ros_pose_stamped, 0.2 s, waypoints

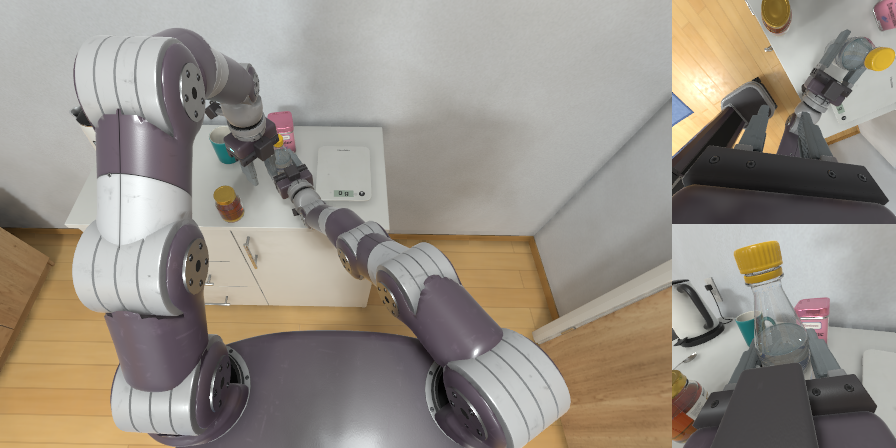R 680 176 114, 86 51 -4, 51 -86 1, 62. L 505 176 270, 0 0 -100, 76 -65 0, 42. Camera 12 2 862, 52 1 -85, 2 -100 0
right_pose: {position: {x: 0.6805, y: 0.1762, z: 0.1143}, orientation: {x: -0.696, y: -0.193, z: -0.667, w: 0.181}}
right_gripper: {position: 0.0618}
left_pose: {position: {x: 0.5049, y: 0.1759, z: 0.2698}, orientation: {x: 0.908, y: 0.419, z: -0.001, w: 0.002}}
left_gripper: {position: 0.0423}

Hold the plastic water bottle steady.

right_pose: {position: {x: 0.6796, y: 0.1759, z: 0.1110}, orientation: {x: -0.698, y: -0.192, z: -0.665, w: 0.183}}
right_gripper: {position: 0.0718}
left_pose: {position: {x: 0.5057, y: 0.1760, z: 0.2698}, orientation: {x: 0.908, y: 0.419, z: -0.001, w: 0.002}}
